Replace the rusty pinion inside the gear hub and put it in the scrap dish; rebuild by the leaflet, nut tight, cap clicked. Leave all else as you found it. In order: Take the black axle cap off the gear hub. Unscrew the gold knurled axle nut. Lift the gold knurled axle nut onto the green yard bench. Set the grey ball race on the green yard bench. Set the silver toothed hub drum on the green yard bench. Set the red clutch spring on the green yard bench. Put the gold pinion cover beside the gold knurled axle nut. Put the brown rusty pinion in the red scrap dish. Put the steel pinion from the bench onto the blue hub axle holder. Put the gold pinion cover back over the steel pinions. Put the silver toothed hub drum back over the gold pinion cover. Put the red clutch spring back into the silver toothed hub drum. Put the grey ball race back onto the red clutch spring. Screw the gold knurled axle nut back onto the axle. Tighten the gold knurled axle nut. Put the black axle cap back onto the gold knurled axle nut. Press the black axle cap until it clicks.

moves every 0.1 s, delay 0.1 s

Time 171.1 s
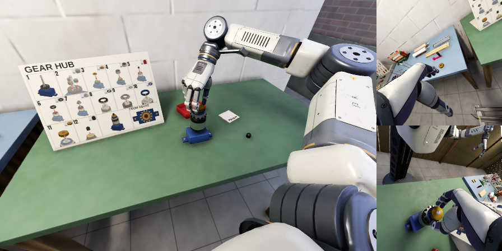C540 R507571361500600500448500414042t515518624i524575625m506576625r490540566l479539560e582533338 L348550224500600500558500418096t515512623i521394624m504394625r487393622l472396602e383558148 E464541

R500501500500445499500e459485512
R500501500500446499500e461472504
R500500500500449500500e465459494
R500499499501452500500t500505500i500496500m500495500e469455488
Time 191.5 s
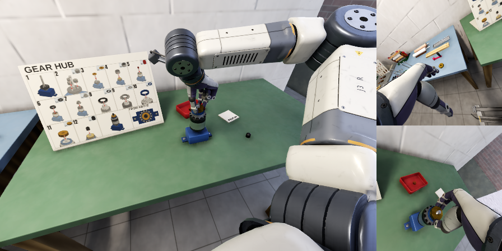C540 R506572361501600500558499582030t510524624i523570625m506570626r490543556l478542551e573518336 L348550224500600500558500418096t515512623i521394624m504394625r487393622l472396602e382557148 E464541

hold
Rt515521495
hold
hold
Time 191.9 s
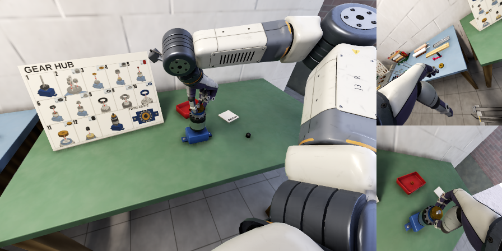C540 R506572360501600501562499579030t510524624i523570625m506570626r490543556l478542551e572517336 L348550224500600500558500418096t515512623i521394624m504394625r487393622l472396602e382557148 E464541

R498500500500500500500t516521494
hold
hold
hold
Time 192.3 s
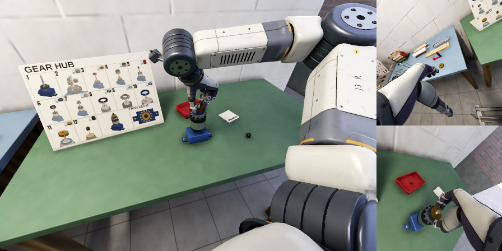C540 R507572360502600501562498579030t513524624i524570625m506569626r490543556l478542551e572517336 L348550224500600500558500418096t515512623i521394624m504394625r487393622l472396602e382557148 E464541

R499500500500500500500
hold
hold
hold
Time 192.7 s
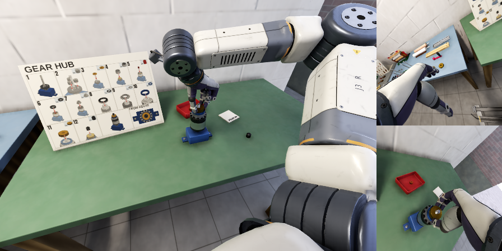C540 R507572360502600501561498579030t515524624i524570625m506568626r490543556l478542551e573517336 L348550224500600500558500418096t515512623i521394624m504394625r487393622l472396602e382557148 E464541

hold
R499500500500500500500
hold
hold
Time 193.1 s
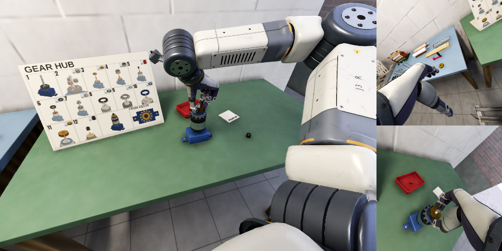C540 R507572360503600501561498579030t516524624i524570625m506568625r490543556l478542551e573517336 L348550224500600500558500418096t515512623i521394624m504394625r487393622l472396602e382557148 E464541

hold
Rt506513497i498491498m500494498
Rt501502500i500499500m500499500
Rt500498500i500502500m500502500
Rt501496500i500504500m500504500
Rt501494500i500506500m500507500r500499501l500499501
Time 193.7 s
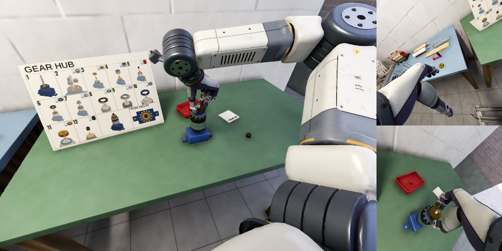C540 R507572360503600501561498579034t515522625i524572626m506570626r490543556l478542551e573517336 L348550224500600500558500418096t515512623i521394624m504394625r487393622l472396602e383557148 E464541

Rm500507500r500499502l500500503
Rt499498500i500501500m500504500r500498506l501498505
Rr500499504l500499503
R499497501500500501500l501498504
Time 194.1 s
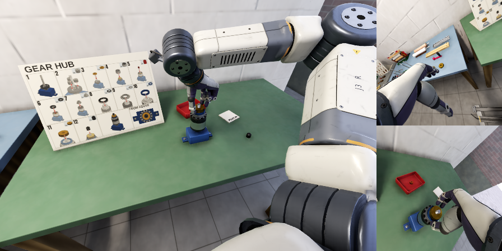C540 R507572360502600501561498579044t515517625i524577626m506577626r490541560l478540555e573517336 L348550224500600500558500418096t515512623i521394624m504394625r487393622l472396602e383557148 E464541

R496490502499500503500r500498503
R498484503499496502500r500498503l501499503
R508483502500487501500r500499503
R522489501500475500500t500505500i500494500m500494500r500501503
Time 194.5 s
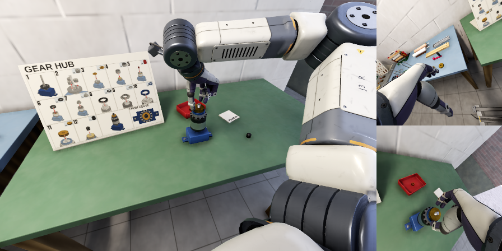C540 R506567361500600500558500581044t515517624i524576626m506577626r490539564l479539558e574517335 L349550224500600500558500418096t515512623i521394624m504394625r487393622l472396602e383557148 E464541

R535500501500463501500
R542510502500455501500t500505500i500494500m500494500
R544514502500452500500t500504500m500496500l500500501
R543515502501452499500t500504499i499497499m500497499l500501500
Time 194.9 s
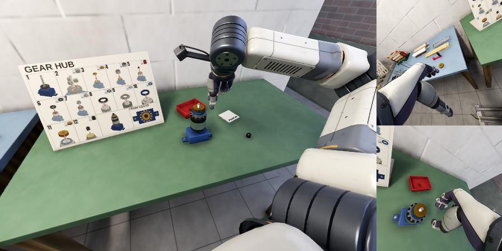C540 R520568361499600499509501600032t515522625i524570626m506570626r490540566l479539559e596534328 L348550224500600500558500418096t515512623i521394624m504394625r487393622l472396602e382557148 E464541

R542514501501452500500t500502500i500499500
R542514501500453500500
R539513502500451500500m501501500e511553467
R533512502501449499500e504534479
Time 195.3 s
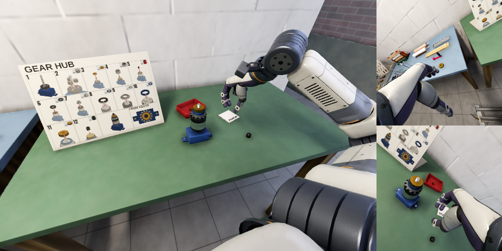C540 R537574362500600499445500584028t515525624i524568626m506568625r490540566l479540559e612566311 L348550224500600500558500418096t515512623i521394624m504394625r487393622l472396602e383558148 E464541

R526512502501449500500e501518490
R523513501501452500500
R524520501500467500500e504502492
R526529501500485499500
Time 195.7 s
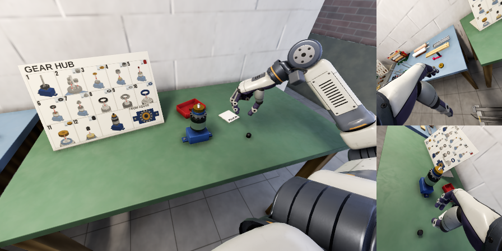C540 R548579362499600500405499531029t515525625i524568626m507569625r490540566l479540559e613576305 L348550224500600500558500418096t515512623i521394624m504394625r487393622l472396602e383557148 E464541

R523538501
R517542501
R509537500e501516483
R503527500e499513490
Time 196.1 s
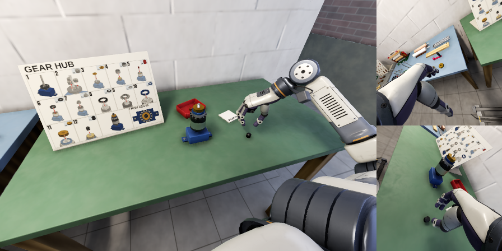C540 R556594363500600500403500524029t515525625i524568626m507569625r490540566l479540559e615580297 L348550224500600500558500418096t515512623i521394624m504394625r487393622l472396602e382557148 E464541

R500515500e499507495
hold
hold
hold
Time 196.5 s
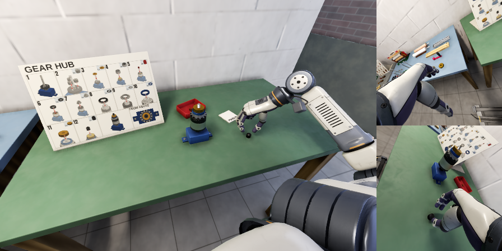C540 R557600363500600500403500524029t515525625i524568626m507569625r490540566l479540559e615584294 L348550224500600500558500418096t515512623i521394624m504394625r487393622l472396602e383558148 E464541

hold
R503505498
R506510496
R505514496
R502514499t500506500i500494500m500495500
R500511500
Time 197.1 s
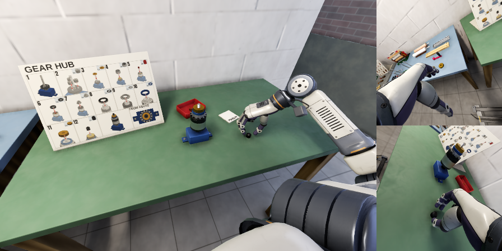C540 R558603362500600500403500525029t515525625i524568626m507569625r490540566l479540559e615586292 L348550224500600500558500418096t515512623i521394624m504394625r487393622l472396602e383558148 E464541

R500505500501501500500t500506500i500494500m500495500
R500502500t500505500i500494500m500495500
Rt500505500i500494500m500495500
Rt500505500i499493500m500495500
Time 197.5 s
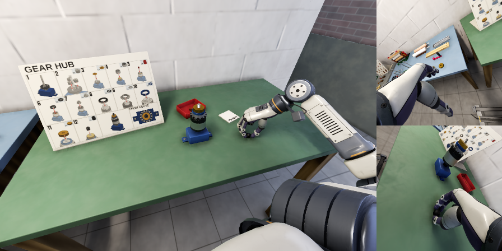C540 R558606362500600501403500525015t515532625i524561626m507562625r490540566l479540559e616587290 L348550224500600500558500418096t515512623i521394624m504394625r487393622l472396602e383558148 E464541

Rt500502499i499497499m499499500
Rt500507498i499496498m499498499r500500499
Rt501512496i499495498m499497498r500500497l500500498
Rt501510497i499496498l501500497
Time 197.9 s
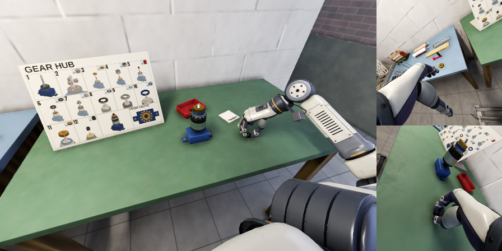C540 R559606362500600501403500525012t515532625i524558626m506560625r490540566l479540559e616586290 L348550224500600500558500418096t515512623i521394624m504394625r487393622l472396602e383558148 E464541

Rr500500497
Rt501508498i499495498r500500497l501501498
R500495500t501507498r500500497l500500498
R500488500t501506498i499495499m500498499r500500497l500500498
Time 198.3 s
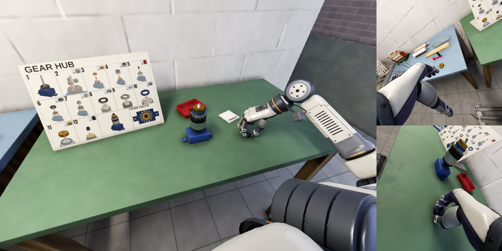C540 R559606362500600501403500525010t515534624i524559626m506560625r490540562l479540556e616587290 L348550224500600500558500418096t515512623i521394624m504394625r487393622l472396602e383558148 E464541

R497475500i499496499l500500498e499494510
R493462500r500501498l500501498e498489518
R484454500t501506499e498481524
R474455499r500502499e498476526
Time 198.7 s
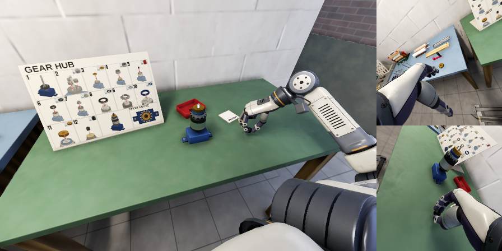C540 R557597362500600501403500525011t515533624i524558626m506560625r490540559l479540553e615584294 L348550224500600500558500418096t515512623i521394624m504394625r487393622l472396602e383558148 E464541

R464460499l500500501e496473528
R456467499r500501501
R452472499
R450475498 L500500500
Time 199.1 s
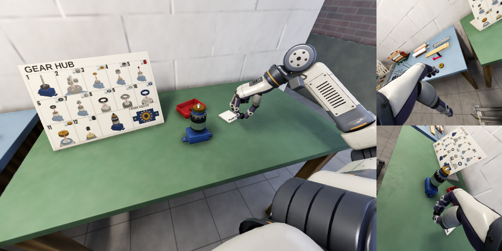C540 R544580361500600501403500525011t515533625i524558626m506560625r490542558l478541553e614573305 L348550224500600500558500418096t515512623i521394624m504394625r487393622l472396602e383557148 E464541

R450475498
R450475499t501507498
R451475499r499500499
R452476499499500501500l501500499
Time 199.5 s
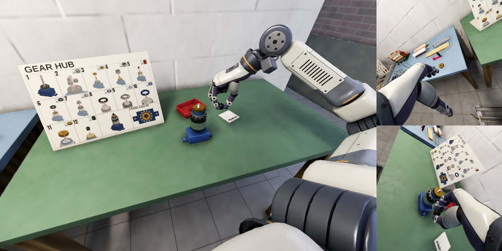C540 R523569361500600501403500525011t515533625i524558626m506560625r490542559l478541554e609556317 L349550224500600500558500418096t515512623i521394624m504394625r487393622l472396602e383557148 E464541

R461484499
R476499499
R489506500
R497505500
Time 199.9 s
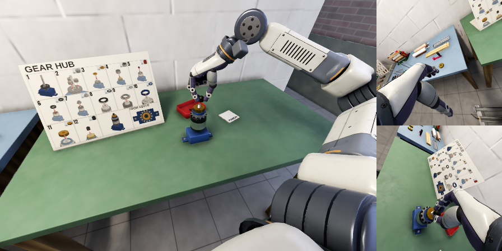C540 R508563360500600500403500525011t515533624i524558626m506560625r490542558l479541553e602543325 L349550224500600500558500418096t515512623i521394624m504394625r487393622l472396602e383557148 E464541

hold
hold
hold
hold
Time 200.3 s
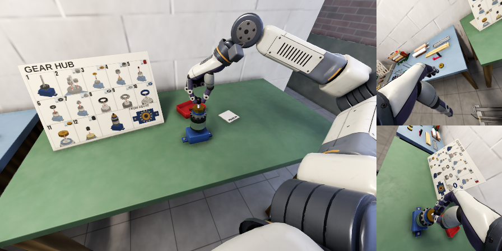C540 R507565360500600500403500525011t515533624i524558626m506560625r490542558l479541553e601543325 L349550224500600500558500418096t515512623i521394624m504394625r487393622l472396602e383557148 E464541

hold
R501501500
R501503500
R501505500
R500506500
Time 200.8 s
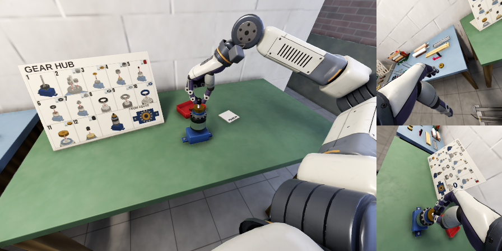C540 R507565360500600500403500525011t515533624i524558626m506560625r490542558l479541553e601544325 L349550224500600500558500418096t515512623i521394624m504394625r487393622l472396602e383557148 E464541

R500506500
R500505500
R500504500
hold
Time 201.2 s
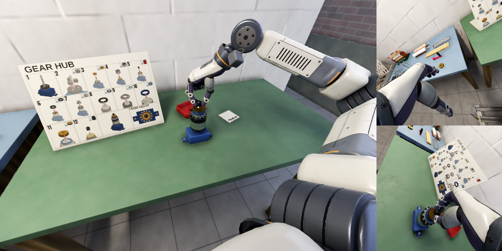C540 R507568360500600500403500525011t515533624i524558626m506560625r490542558l479541553e602545325 L349550224500600500558500418096t515512623i521394624m504394625r487393622l472396602e383557148 E464541

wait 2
Rt500503499i499498499m500499500
Rt500501500i500499500m500499500
Rt500498500i500502500m500502500
Rt500496500i500504500m500504500
Rt500495500i500505500m500505500
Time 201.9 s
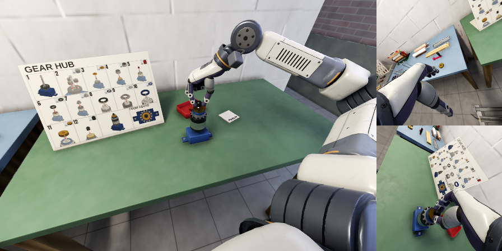C540 R507568360500600500403500525014t515532625i524560626m506561625r490542558l479541553e602545325 L349550224500600500558500418096t515512623i521394624m504394625r487393622l472396602e383557148 E464541

R500500500t500497500i500506500m500503500r500500501l500500501
Ri500503500r500500502l500500502
Rl500500503
R500496500r500500502l500500503
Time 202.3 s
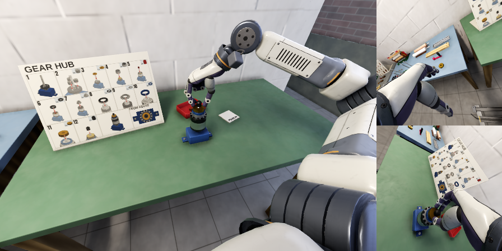C540 R507568360500600500403500525022t515528625i524566626m506565625r490542560l478541554e602545325 L349550224500600500558500418096t515512623i521394624m504394625r487393622l472396602e383557148 E464541

R500490500r500500502
R498485501r500500502l500500502e496490502
R494484502r500500502e494485503
R491487503r500500502
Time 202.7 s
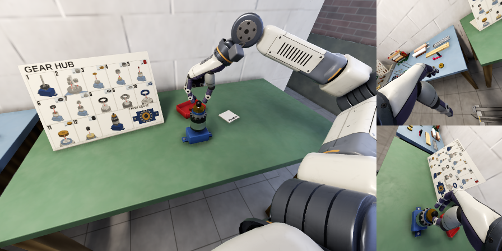C540 R506564361500600500403500525022t515528625i524566626m506565625r490542562l478541557e601543325 L349550224500600500558500418096t515512623i521394624m504394625r487393622l472396602e382557148 E464541

R488494503r500500502
R489499503l501499501
Rr500499501
R498502501r500499501
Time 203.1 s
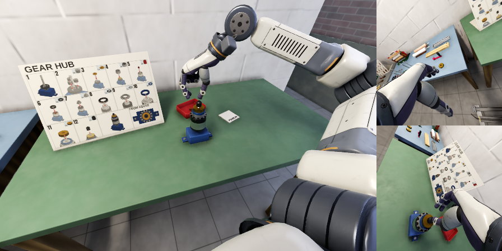C540 R502561362500600500403500525022t515528625i524566626m506565625r490542564l478540558e598538327 L349550224500600500558500418096t515512623i521394624m504394625r487393622l472396602e383557148 E464541

R500504500l500499501
R501506500r500499501
R501506500
R500506500l501500500
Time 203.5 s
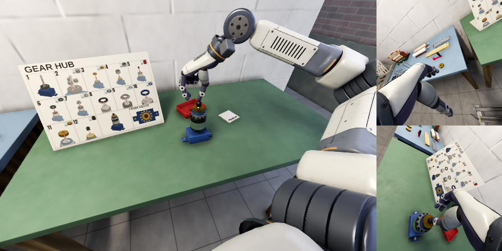C540 R502563362500600500403500525022t515528625i524566626m506565625r490540566l478539560e598538327 L349550224500600500558500418096t515512623i521394624m504394625r487393622l472396602e383557148 E464541

R499506500
R500508501
R500511502
R500513502t501501500
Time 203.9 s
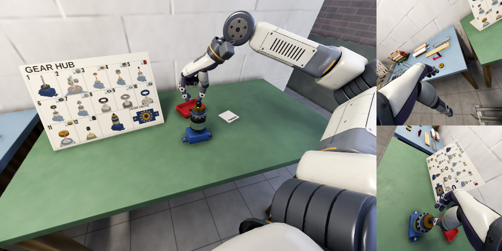C540 R502564362499600500403499525022t514528624i524566626m506565625r490540566l479539559e598539328 L349550224500600500558500418096t515512623i521394624m504394625r487393622l472396602e383558148 E464541

R499514502
R499514503
Rt501502500
R500514503
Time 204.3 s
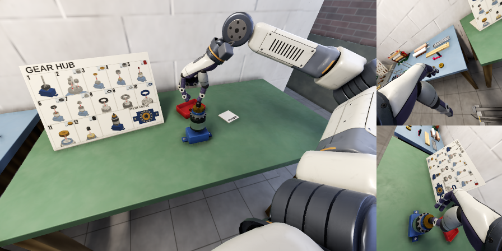C540 R502564363500600500403500525024t515527624i524566626m506565625r490540566l479539559e598539328 L348550224500600500558500418096t515512623i521394624m504394625r487393622l472396602e382558149 E464541

Rt501503500
R500514502
R500513502t501501500i500502499m501502500
R500508502
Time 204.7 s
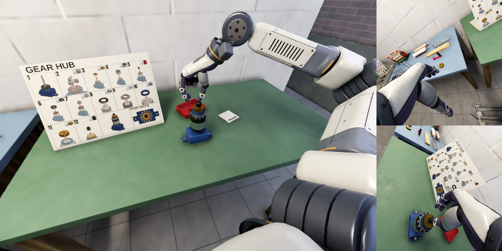C540 R502564363500600500403500525023t515528624i524566626m506565625r490540566l479539559e598539328 L348550224500600500558500418096t515512623i521394624m504394625r487393622l472396602e382558149 E464541

R500502502t501500501
R503496500t501499501m500501500
R508492498i500500501
R512492496t500499500
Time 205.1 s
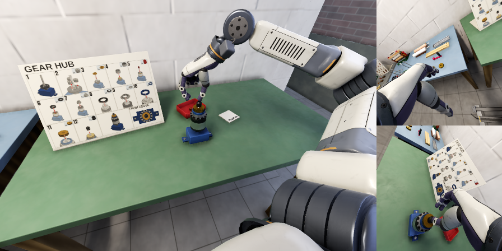C540 R503563362500600499403500525025t516527625i524568625m507567625r490540566l479539559e598538327 L349550224500600500558500418096t515512623i521394624m504394625r487393622l472396602e383557148 E464541

R512497495t499499500
R508500497
R503501499
R500506500
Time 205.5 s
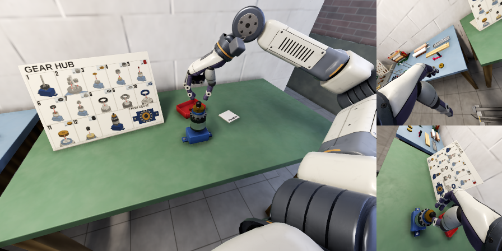C540 R507562361499600500403499525026t515526625i524567626m507567625r490540566l479539559e601542325 L349550224500600500558500418096t515512623i521394624m504394625r487393622l472396602e382557148 E464541

R500511499
R500515500
R500515500t500506499i500493499m500495500
R500511500
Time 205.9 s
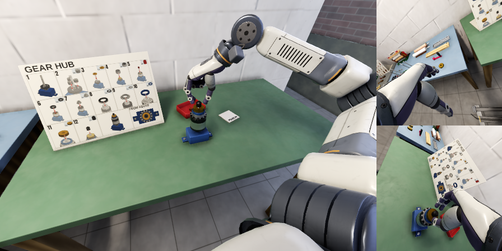C540 R507566361500600500403500525026t515527625i524567626m507567625r490540566l479539559e601543325 L349550224500600500558500418096t515512623i521394624m504394625r487393622l472396602e383557148 E464541

Rt500505500i500494500m500495500
Rt500503500i500496500m500495500
Rt500503500i500496500m500495500
Rt500499500i500495500m500495500
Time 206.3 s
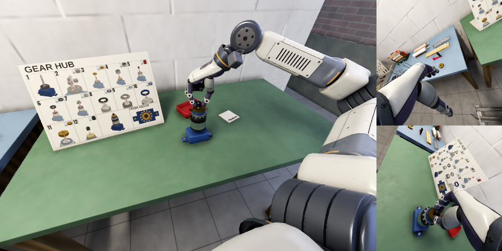C540 R507568360500600500403500525013t515532624i524559625m507560626r490540566l479539559e602544325 L349550224500600500558500418096t515512623i521394624m504394625r487393622l472396602e383557148 E464541

Rt500502499i499499499m500499499
Rt501507498i499498499m500498498r500500499l500500499
Rt501512496i499497498m499496497r500500497l500500497
Rt501512497i499495499l501500497
Rt501507499i499497499m500497499r500500497
Ri499496499r500500497l501501497
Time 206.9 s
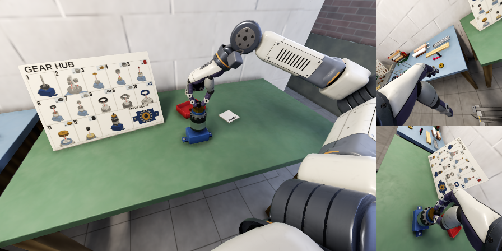C540 R507568360500600500403500525011t515534624i524559625m506560625r490540563l479539557e602544325 L349550224500600500558500418096t515512623i521394624m504394625r487393622l472396602e382557148 E464541

R500499501
Rr500500497l500500498
R500499500t500507498r500501497l500500498
hold
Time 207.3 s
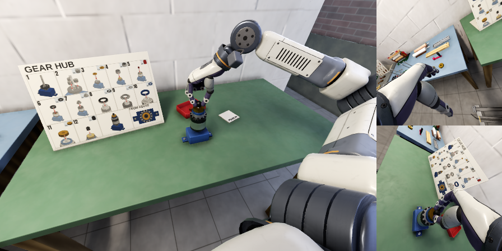C540 R507568360500600500403500525011t515533624i524559626m507560625r490540560l479540554e602544325 L349550224500600500558500418096t515512623i521394624m504394625r487393622l472396602e383557148 E464541

hold
Rt500505498i499497499l500501499
Rt500502500i500499500m500499500l500501500
Rt500499500i500501500m500501500r500500501l500500501
Rt500497500i500503500m500503500l500499501
Rt500495500i500505500m500505500
Rt500493500i500508500m500507500r500500502l501499502
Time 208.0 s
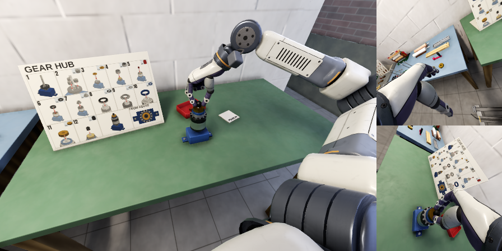C540 R507568360500600500403500525015t515531625i524560626m507562625r490541559l478540553e602544325 L349550224500600500558500418096t515512623i521394624m504394625r487393622l472396602e383557148 E464541

Rt500496500m500505500l501499503
R500500500r500500502l501499503
Ri500501500r500500502l500500502
Rr500500502l500500502
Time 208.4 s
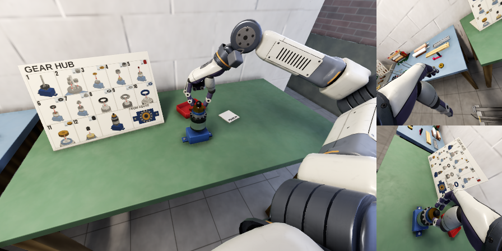C540 R507568360500600500403500525027t515526624i524568626m507568625r490541562l479539556e602544325 L349550224500600500558500418096t515512623i521394624m504394625r487393622l472396602e383557148 E464541

R500499500r500500502
R500493500r500500502l500500502
R500486500t500494500i500505500m500505500r500500502
R504476497t500483500i500516500m500516500r500500502
R510470492l500500501
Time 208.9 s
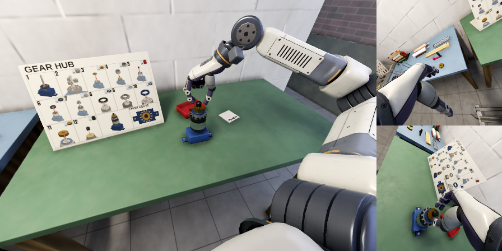C540 R507565360499600500403500525030t515525624i524569626m507569625r490541564l479539559e601543325 L349550224500600500558500418096t515512623i521394624m504394625r487393622l472396602e383557148 E464541

R522473483t500490500
R532481475
R537486472
R535487473
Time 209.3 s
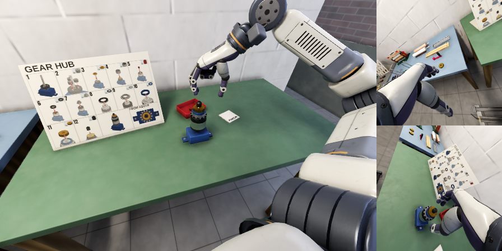C540 R515554354499600500403499525059t515510625i524584626m507584625r490541566l478539560e605546322 L349550224500600500558500418096t515512623i521394624m504394625r487393622l472396602e383557148 E464541

R526491480500500499500
R517494487
R508497493
hold
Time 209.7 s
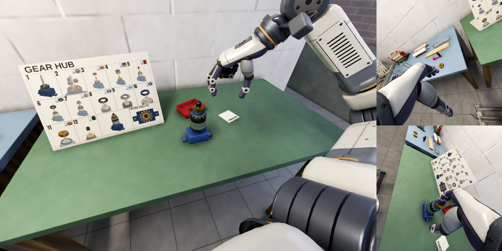C540 R526550346500600501403499525060t515509625i524584626m507584625r490541566l478539560e608553318 L349550224500600500558500418096t515512623i521394624m504394625r487393622l472396602e383557148 E464541

hold
hold
hold
hold
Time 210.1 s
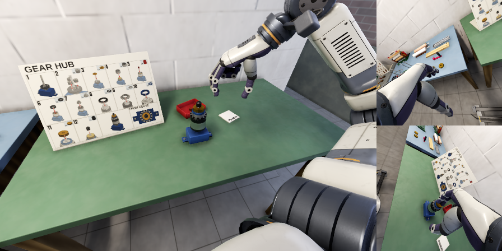C540 R526550345500600500403500525060t515509625i524584626m507584625r490541566l478539560e609553317 L349550224500600500558500418096t515512623i521394624m504394625r487393622l472396602e383557148 E464541

hold
hold
hold
hold
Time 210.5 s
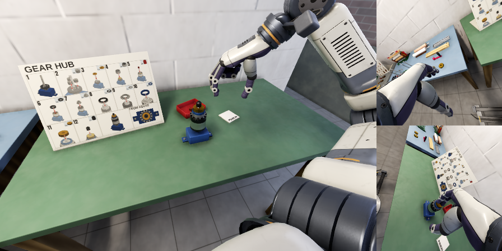C540 R526550345500600500403500525060t515509625i524584626m507584625r490541566l478539560e609553317 L349550224500600500558500418096t515512623i521394624m504394625r487393622l472396602e383557148 E464541

done
